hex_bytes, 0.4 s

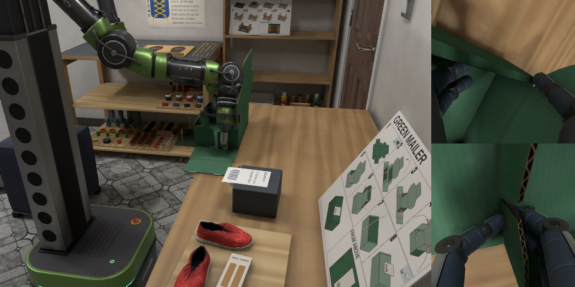R 26 560 1123, 0 98 22, 17 -21 96, 0, tips 0 -6 142, 12 8 147, -12 8 146. L 64 503 1342, 56 82 14, 79 -57 22, 72, tips 0 45 145, 12 -44 147, -12 -44 147. Base. Camera 1378, -1 44 90, 100 1 0

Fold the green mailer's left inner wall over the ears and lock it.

800800800800800800FFF8008008008008008008008008007FB7F38027EE7D08506FE800800800800800800800800800800800800
